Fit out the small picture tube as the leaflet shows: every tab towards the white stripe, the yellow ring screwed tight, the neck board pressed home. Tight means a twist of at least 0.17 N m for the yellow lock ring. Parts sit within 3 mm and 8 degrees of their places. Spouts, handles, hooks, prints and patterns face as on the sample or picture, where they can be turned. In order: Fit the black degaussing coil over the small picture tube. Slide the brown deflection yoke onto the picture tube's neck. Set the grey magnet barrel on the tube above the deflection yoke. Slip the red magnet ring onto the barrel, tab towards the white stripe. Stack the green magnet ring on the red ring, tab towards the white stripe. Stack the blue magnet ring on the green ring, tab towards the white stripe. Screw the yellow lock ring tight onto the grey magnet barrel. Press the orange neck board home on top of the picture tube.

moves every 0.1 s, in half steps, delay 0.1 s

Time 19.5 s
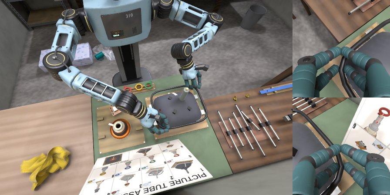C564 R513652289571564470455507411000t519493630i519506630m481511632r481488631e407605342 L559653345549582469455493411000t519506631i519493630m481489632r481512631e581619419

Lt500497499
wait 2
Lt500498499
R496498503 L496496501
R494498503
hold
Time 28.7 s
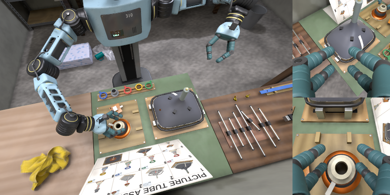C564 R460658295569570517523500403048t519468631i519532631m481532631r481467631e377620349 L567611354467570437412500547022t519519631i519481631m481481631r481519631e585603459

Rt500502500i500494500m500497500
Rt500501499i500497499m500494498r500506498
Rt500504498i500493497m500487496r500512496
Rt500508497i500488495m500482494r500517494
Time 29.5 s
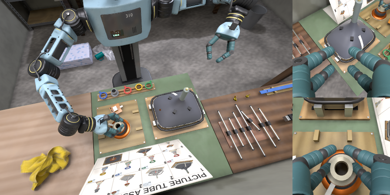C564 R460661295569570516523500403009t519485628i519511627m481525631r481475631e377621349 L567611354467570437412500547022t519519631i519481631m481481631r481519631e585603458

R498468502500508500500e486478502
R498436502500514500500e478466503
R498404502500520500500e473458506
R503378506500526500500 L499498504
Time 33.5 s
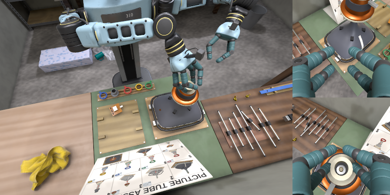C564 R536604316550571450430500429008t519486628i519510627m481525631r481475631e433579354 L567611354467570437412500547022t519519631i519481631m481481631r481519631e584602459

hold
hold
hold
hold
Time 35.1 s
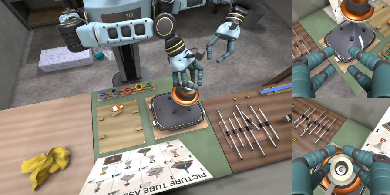C564 R536604316550571450430500429008t519486628i519510627m481525631r481475631e433579354 L567611354467570437412500547022t519519631i519481631m481481631r481519631e584602459

R499542504
R498558502
R496570503
R496576503
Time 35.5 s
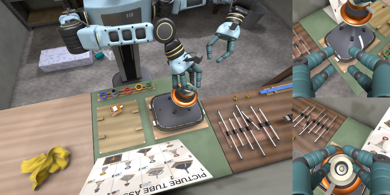C564 R536611316550571450430500429008t519486628i519510627m481525631r481475631e432582352 L567611354467570437412500547022t519519631i519481631m481481631r481519631e584602459

R496572503
R497564505
R496552503
R496544503
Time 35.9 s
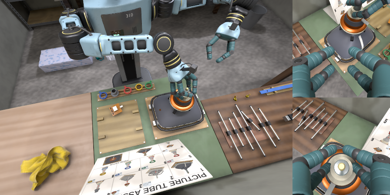C564 R536621316550571450430500429008t519486628i519510627m481525631r481475631e432585351 L567611354467570437412500547022t519519631i519481631m481481631r481519631e584602459

R496534503
R496526503
R496516503
hold
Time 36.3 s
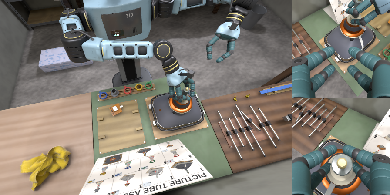C564 R536627316550571450430500429008t519486628i519510627m481525631r481475631e431588350 L567611354467570437412500547022t519519631i519481631m481481631r481519631e584602459

hold
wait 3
Rt500497500i500504501m500487496r500513496
Rt500490502i500513503m500496499r500503499
Rt500483503i500521504m500506500r500494500
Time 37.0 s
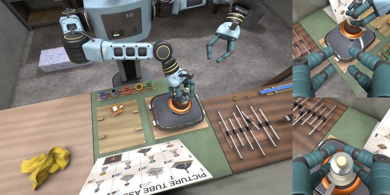C564 R536629316550571450430500429009t519485628i519510627m481525631r481475631e431589350 L567611354467570437412500547022t519519631i519481631m481481631r481519631e584602459

Rt500484502i500520503m500508500r500492500
Rt500490501m500508500r500492500
Ri500507501m500505500r500495500
Rm500502500r500498500
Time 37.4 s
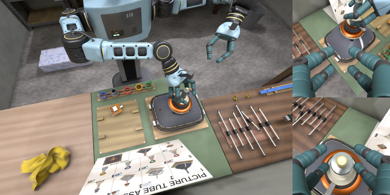C564 R536628317550571450430500429046t519468631i519530631m481532631r481469631e431588350 L567611354467570437412500547022t519519631i519481631m481481631r481519631e584602459

hold
hold
R489488510 L484502500t500509500i500491500m500492500r500509500
R480476517 L470506500500502500500t500510500i500489500m500490500r500510500
R466454533 L443512498500504500500
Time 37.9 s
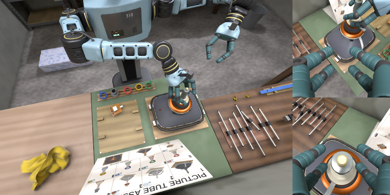C564 R535628317550571450430500429050t519467631i519533631m481533631r481467631e431588350 L566611354467570437412500547029t519523631i519478631m481477631r481523631e585602459

R452436545 L419518497500506500500i500495500
R435422559e441446500 L395524496500508500500
R418418564 L378530494500510500500
R398432554500498500500 L368534494500510500500
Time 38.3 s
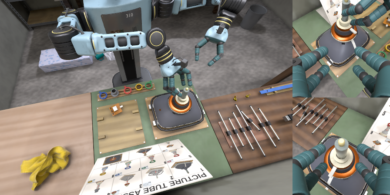C564 R527617325551570450430500429050t519467631i519533631m481533631r481467631e422581349 L552615353465571439413500550042t519529631i519471631m481471631r481529631e585603457

R380454536500494500500 L364534492500512500500
R369482504500492500500 L362534493500512500500
R364502476500492502500 L362534493500512500500
R365516454502492502500 L362534493500510500500e505506421
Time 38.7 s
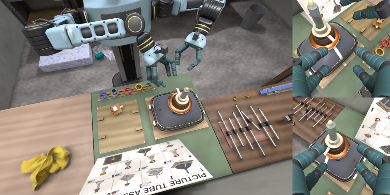C564 R511612329553570451432500427050t519467631i519533631m481533631r481467631e409578348 L534620352462571441416500554042t519529631i519471631m481471631r481529631e586604451

R365524444502492502500 L364536494500510500500e500506411
R365526440 L364534494498512500500e494504400
R364528438500494502500 L364534494500512500500
R365528440500494502500 L362534495500512500500
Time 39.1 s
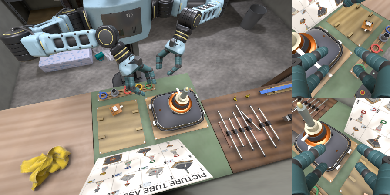C564 R490615320554570454435500424050t519467631i519533631m481533631r481467631e387583348 L513625350459571443419500559042t519529631i519471631m481471631r481529631e586605438

R365528442500492502500 L364534494500510500500
R363528444500492500500 L364538494498510500500
R363528446500492500500e397542560 L366540494498510502500
R364528448500494500500 L366544494498512502500
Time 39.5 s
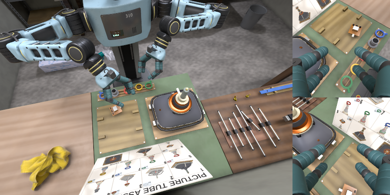C564 R469619311556570456438500421050t519467631i519533631m481533631r481467631e368591354 L492631349456571445422500563042t519529631i519471631m481471631r481529631e582606418

R364528450500494502500 L368546494500512502500
R362528452500494500500 L370550493500512500500e420522390
R363528454500494502500 L374556493500510500500e412524399
R363528456500492500500 L376560495500510500500
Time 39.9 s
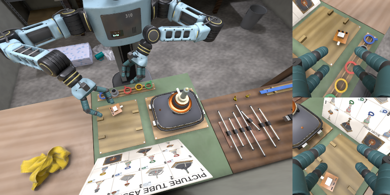C564 R448624303558570458441500419051t519467631i519533631m481533631r481467631e354597364 L471639348452571448427500568042t519529631i519471631m481471631r481529631e572610399

R363528458 L380564494498510500500
R371526459500494500500 L390564495498510500500
R382524464500494502500 L402562495498510500500
R407518470 L425550498
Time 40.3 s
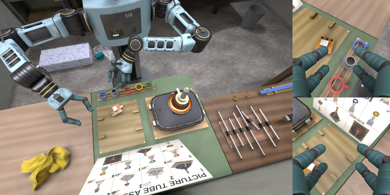C564 R427628296559570461444501417051t519467631i519533631m481533631r481467631e346602374 L452648347450571451430500572042t519529631i519471631m481471631r481529631e557614386

R433514479498496502500 L447538499
R460508489 L470522500
L486512500500502502500
R494500501500500500500
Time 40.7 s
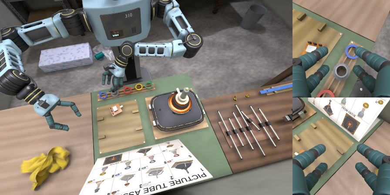C564 R416631293560570462446500416051t519467631i519533631m481533631r481467631e343603378 L443654347449571452432501573042t519529631i519471631m481471631r481529631e548619382

hold
R500498502
hold
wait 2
R504498501 L505500503
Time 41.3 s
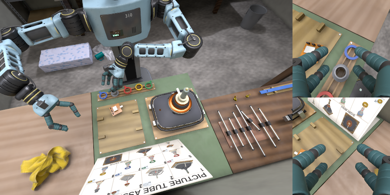C564 R416631293560570462446500416051t519467631i519533631m481533631r481467631e343604378 L443655346448571452433500574042t519529631i519471631m481471631r481529631e548619382

hold
R505498503 L505500503
hold
R503498504
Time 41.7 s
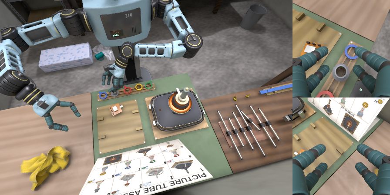C564 R416631293560570462446500416051t519467631i519533631m481533631r481467631e343604378 L443655347448571452433500574042t519529631i519471631m481471631r481529631e548619382

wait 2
L502514502
L500530500
L500548500
L500558500
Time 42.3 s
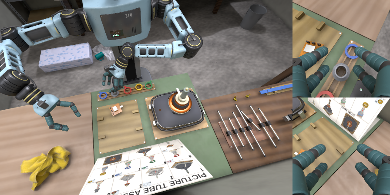C564 R416631293560570462446500416051t519467631i519533631m481533631r481467631e343604378 L444656347448571452433500574042t519529631i519471631m481471631r481529631e548620382

L500560502
L501554504t500494500i500505500m500506500r500494500
L501540504t500488500i500511500m500512500r500488500
L503526504t500488500i500511500m500512500r500488500
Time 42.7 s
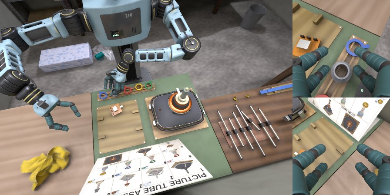C564 R416631293560570462446500416051t519467631i519533631m481533631r481467631e343604378 L443666346448571452433500574037t519526631i519473631m481473631r481527631e548626383

L502514502t500499500i500502500m500503500r500497500
Lt500498499i500505499m500506498r500494498
Lt500496498i500509497m500511496r500489496
Lt500493497i500511496m500513495r500488495
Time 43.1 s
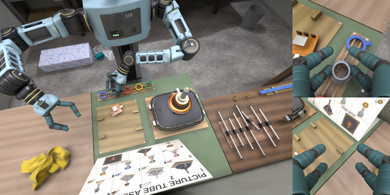C564 R416631293560570462446500416051t519467631i519533631m481533631r481467631e343604378 L443669346448571452433500574024t519520631i519480631m481478631r481522631e548627384

Li500508497m500512496r500488496
Lt500498499
Li500501500
L500498502
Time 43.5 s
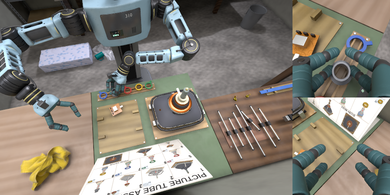C564 R416631293560570462446500416051t519467631i519533631m481533631r481467631e343604378 L443669346448571452433500574007t519513628i519490627m481480631r481520630e548627384

L500486502
L500468502
L502438502
L506412501
L520388497
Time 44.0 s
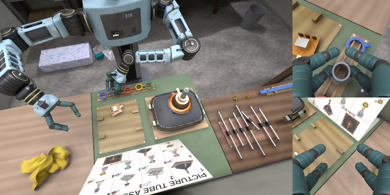C564 R416631293560570462446500416051t519467631i519533631m481533631r481467631e343604378 L443664346448571452432500574008t519514628i519490628m481480631r481521630e548623383

L535376491
L558376484
L580384477
L597394471
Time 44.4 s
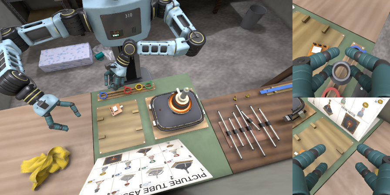C564 R416631293560570462446500416051t519467631i519533631m481533631r481467631e343604378 L448648345448571452432500574008t519514628i519490628m481480631r481521630e552616383

L609404467
L614410464
L616412464
L618412462
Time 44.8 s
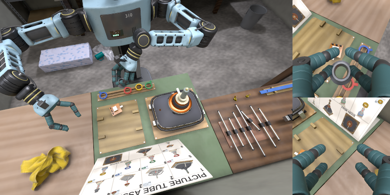C564 R416631293560570462446500416051t519467631i519533631m481533631r481467631e343604378 L463632340448571452433500574008t519513628i519490628m481480631r481521630e563608390

L618414462
L618414462
L618414464
L618414464
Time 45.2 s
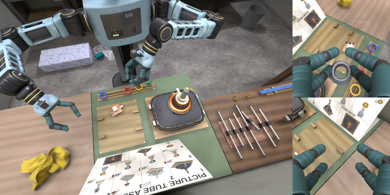C564 R416631293560570462446500416051t519467631i519533631m481533631r481467631e343604378 L481619333448571453433500574008t519513628i519490628m481480631r481520630e571604399

L618414464
L620418464e513474522
L622422463
L628434460
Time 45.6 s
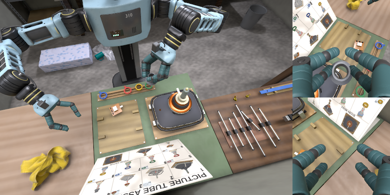C564 R416631293560570462446500416051t519467631i519533631m481533631r481467631e343604378 L499606327447571453433500574008t519513628i519490628m481480631r481520630e575601404

L630450460
L626478461
L616506464
L591526473
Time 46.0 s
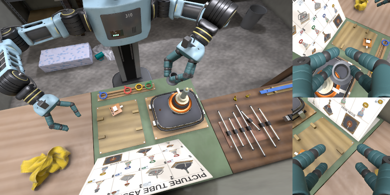C564 R416631293560570462446500416051t519467631i519533631m481533631r481467631e343604378 L519597321447571453433499574008t519513628i519490628m481480631r481520630e576599405

L564534483
L537526491
hold
L506506499500500498500
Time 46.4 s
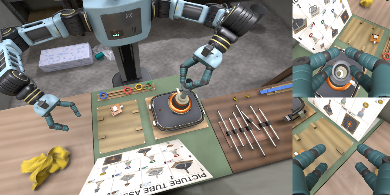C564 R416631293560570462446500416051t519467631i519533631m481533631r481467631e343604378 L531601317447570453433499574008t519513628i519490628m481480631r481520630e577601407

hold
hold
hold
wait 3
L499498504
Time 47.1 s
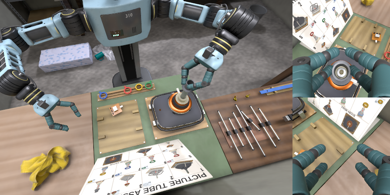C564 R416631293560570462446500416051t519467631i519533631m481533631r481467631e343604378 L531602316448571453433500574008t519513628i519490628m481480631r481520630e577601407

hold
hold
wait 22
L500512502
L500526500
